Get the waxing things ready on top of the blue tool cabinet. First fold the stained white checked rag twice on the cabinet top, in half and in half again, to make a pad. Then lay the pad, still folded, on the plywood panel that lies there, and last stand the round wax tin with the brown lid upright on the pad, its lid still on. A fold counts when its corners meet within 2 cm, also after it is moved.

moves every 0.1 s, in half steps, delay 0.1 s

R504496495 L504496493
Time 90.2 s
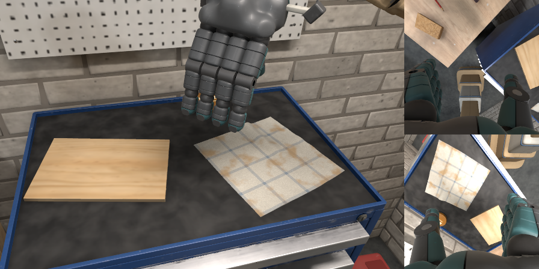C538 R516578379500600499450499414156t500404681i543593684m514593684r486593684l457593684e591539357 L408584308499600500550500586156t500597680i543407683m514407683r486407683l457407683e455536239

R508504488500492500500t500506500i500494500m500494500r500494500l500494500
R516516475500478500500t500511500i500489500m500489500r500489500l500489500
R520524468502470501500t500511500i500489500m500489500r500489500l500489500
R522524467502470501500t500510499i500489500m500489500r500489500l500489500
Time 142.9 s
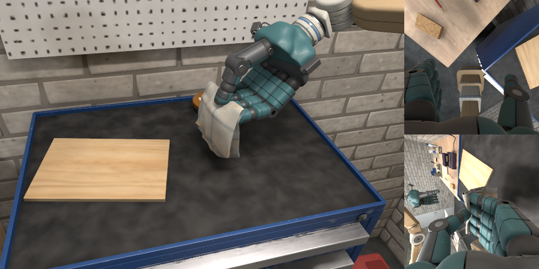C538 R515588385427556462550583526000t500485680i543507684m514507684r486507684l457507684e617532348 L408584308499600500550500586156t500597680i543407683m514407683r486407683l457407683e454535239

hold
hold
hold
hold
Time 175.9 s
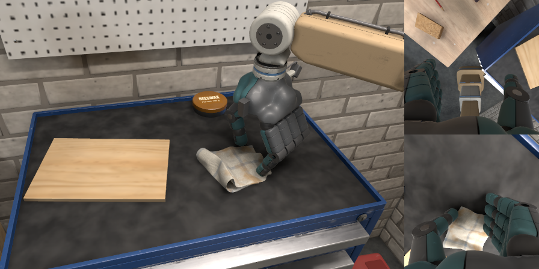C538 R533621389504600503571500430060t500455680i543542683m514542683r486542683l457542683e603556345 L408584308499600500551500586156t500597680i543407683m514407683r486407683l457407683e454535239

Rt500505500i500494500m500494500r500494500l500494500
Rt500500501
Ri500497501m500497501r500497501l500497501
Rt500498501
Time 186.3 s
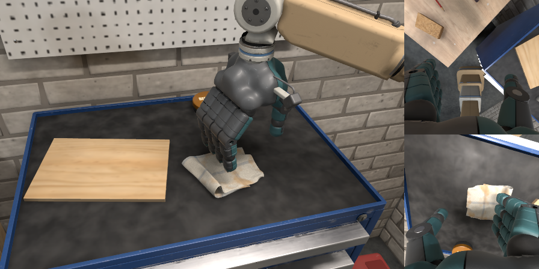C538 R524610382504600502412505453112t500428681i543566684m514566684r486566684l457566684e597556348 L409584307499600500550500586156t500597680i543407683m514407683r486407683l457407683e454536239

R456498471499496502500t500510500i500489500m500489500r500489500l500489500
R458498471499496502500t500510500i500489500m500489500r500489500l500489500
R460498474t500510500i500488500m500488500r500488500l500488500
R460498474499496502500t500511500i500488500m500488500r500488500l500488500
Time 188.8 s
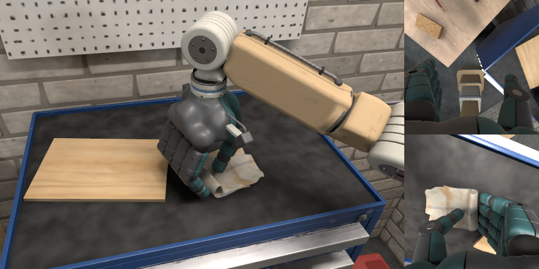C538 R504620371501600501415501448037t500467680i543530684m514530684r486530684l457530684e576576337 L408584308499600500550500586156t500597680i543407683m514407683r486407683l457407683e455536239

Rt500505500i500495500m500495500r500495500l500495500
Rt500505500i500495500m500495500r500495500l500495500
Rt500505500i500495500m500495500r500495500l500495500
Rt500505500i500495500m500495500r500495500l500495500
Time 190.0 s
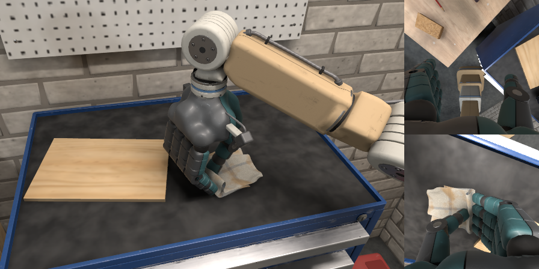C538 R504620371501600501414501449003t500482680i543511684m514511684r486511684l457511684e576576337 L408584308499600500550500586156t500597680i543407683m514407683r486407683l457407683e455536239

Rt500505500i500495500m500495500r500495500l500495500
Rt500505500i500495500m500495500r500495500l500495500
Rt500501500i500498500m500498500r500498500l500498500
Rt500506498i500497499m500497499r500497499l500497499
Rt500510496i500495498m500495498r500495498l500495498
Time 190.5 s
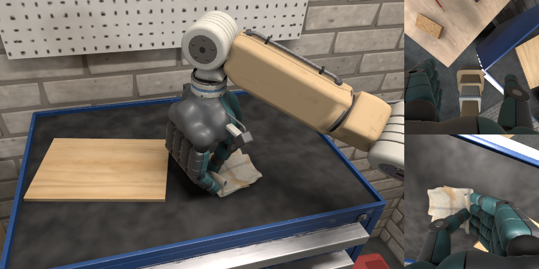C538 R504620371501600501414501449000t500485681i543507684m514507684r486507684l457507684e576576337 L408584308499600500550500586156t500597680i543407683m514407683r486407683l457407683e455536239

Rt500513494i500494497m500494497r500494497l500494497
Rt500512495
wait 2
R503492497
R510468501502496501500
R521442508501494502500
R526430510501494502500
R532432513504492501500
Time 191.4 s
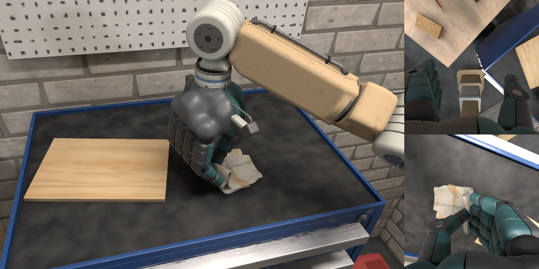C538 R506614372500600502415501447000t500485681i543507684m514507684r486507684l457507684e579571340 L408584308499600500550500586156t500597680i543407683m514407683r486407683l457407683e455536239

R537438517507486496500
R541444522509482492500
R545450526509480490500
R550456529510478488500
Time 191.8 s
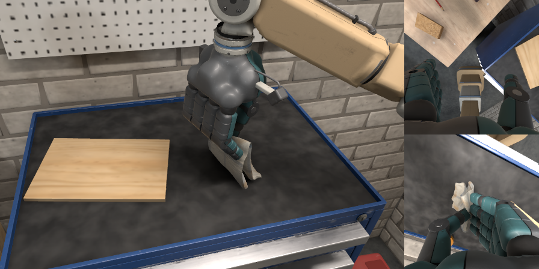C538 R514601377502600507421506438000t500485681i543507684m514507684r486507684l457507684e588560348 L409584308499600500550500586156t500597680i543407683m514407683r486407683l457407683e455536239

R551460532510478488500
R552466536510480488500
R549474539515482486500
R542482541520482483500
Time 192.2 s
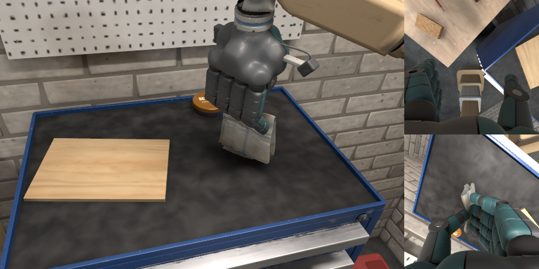C538 R524593385509599515434517427000t500485681i543507684m514507684r486507684l457507684e596548352 L408584308499600500550500586156t500597680i543407683m514407683r486407683l457407683e454536239

R539486545522482481500
R540490547522482481500
R539492545522484481500
R538492540520486483500
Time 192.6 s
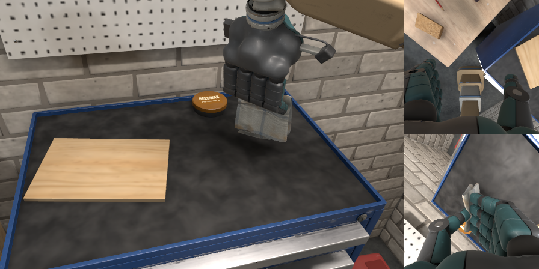C538 R533591396518593531448536422000t500485681i543507684m514507684r486507684l457507684e600546352 L408584308499600500550500586156t500597680i543407683m514407683r486407683l457407683e454536239

R528492531516488488500
R522494523513490491500
R512494510
hold
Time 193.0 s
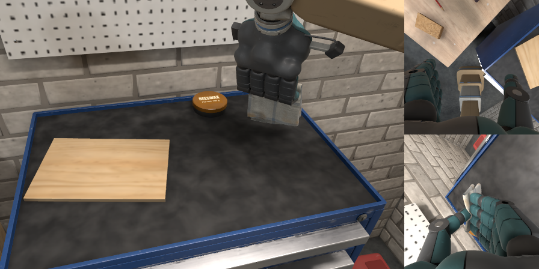C538 R540590404523587544460550423000t500485681i543507684m514507684r486507684l457507684e603545351 L409584308499600500550500586156t500597680i543407683m514407683r486407683l457407683e454536239

hold
hold
R503496497502500501500
hold
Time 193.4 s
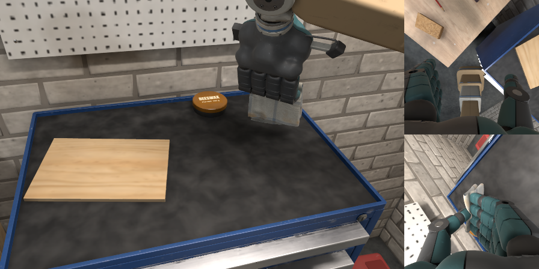C538 R540590404524586545460550423000t500485681i543507684m514507684r486507684l457507684e603545351 L408584307499600500550500586156t500597680i543407683m514407683r486407683l457407683e454536239

hold
hold
hold
R494516484
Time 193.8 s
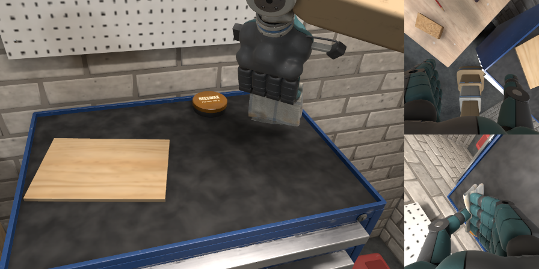C538 R540590404523586545460551424000t500485681i543507684m514507684r486507684l457507684e603545350 L409584308499600500550500586156t500597680i543407683m514407683r486407683l457407683e454536239

R489536472
R485540464501500502500
R485536460
R483532458501500504500
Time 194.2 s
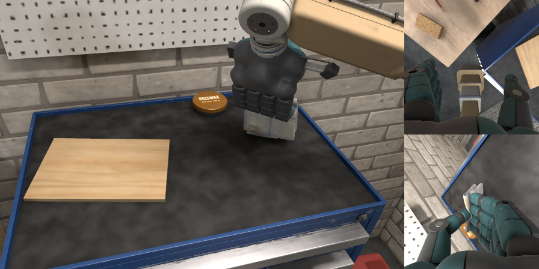C538 R537598399522586545460551424000t500485681i543507684m514507684r486507684l457507684e601554347 L408584308499600500550500586156t500597680i543407683m514407683r486407683l457407683e454536239

R481528457498500508500
R483530460493500508500
R482532461488500507500
R482534461486500506500
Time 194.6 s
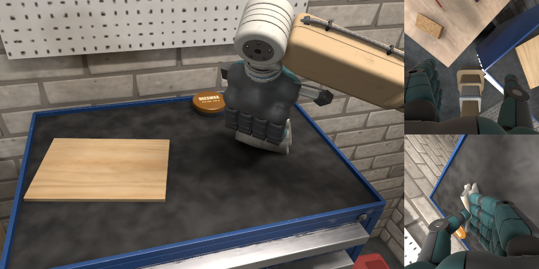C538 R533606390518589543457546422000t500485681i543507684m514507684r486507684l457507684e599564341 L408584307499600500550500586156t500597680i543407683m514407683r486407683l457407683e454536239

R483534464485500508500
R485534466483498508500
R488532471482498505500
R490526476484500504500
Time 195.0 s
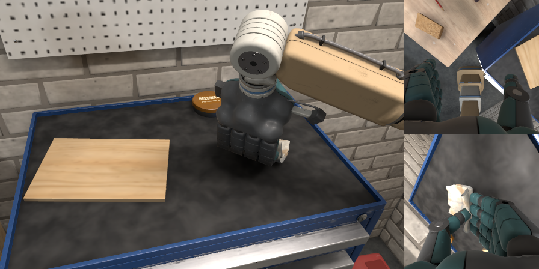C538 R529615383513594531456534417000t500485681i543507684m514507684r486507684l457507684e598569338 L408584308499600500550500586156t500597680i543407683m514407683r486407683l457407683e454535239

R491516481489500503500
R497506489
R500500494
hold
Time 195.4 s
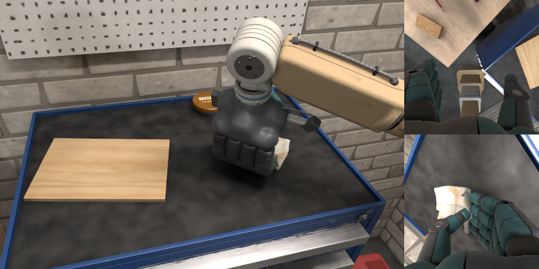C538 R527619380512596525455528415000t500485681i543507684m514507684r486507684l457507684e596571337 L408584308499600500550500586156t500597680i543407683m514407683r486407683l457407683e454536239

hold
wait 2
R501494490509490496500
R499494483519478493500
R496494478521474492500
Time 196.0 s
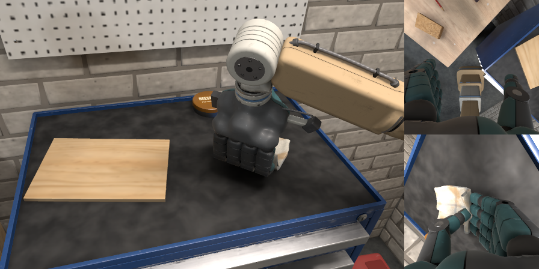C538 R527619380512595528458530414000t500485681i543507684m514507684r486507684l457507684e596572335 L408584308499600500550500586156t500597680i543407683m514407683r486407683l457407683e454535239

R497494476522474490500
R497494476524476490500
R498494479525478493500
R498494479526480495500
